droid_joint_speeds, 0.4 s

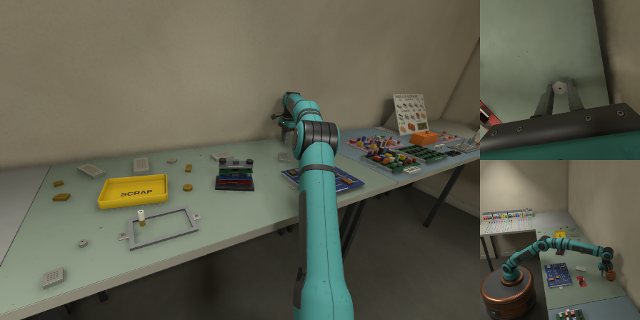R joints 45 45 47 0 88 66, 779 -705 20, 0 0 -100, 94 -34 0, 25. Base. Camera 80 245 436, 67 -60 -44, -64 -77 8

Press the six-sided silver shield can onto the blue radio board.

[0.03, -0.26, 0.29, 0.00, -0.04, -0.07, 1.00, 0.000, 0.000, 0.000]
